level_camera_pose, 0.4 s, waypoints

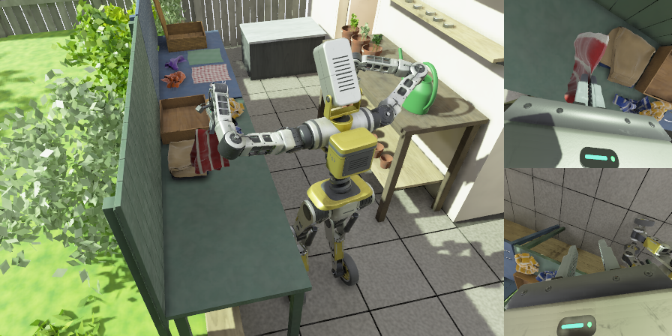R 456 977 1687, -9 97 24, 65 24 -72, 40. L -209 948 1328, -26 96 1, -37 -11 92, 4. Base. Camera 2112, -2 66 75, 100 3 0
R614744672491597524565524428040 L448737582474596501463489592004 B500500500

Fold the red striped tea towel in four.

R613744672491597524566524429040 L448737586474597502466489593006 B500500517
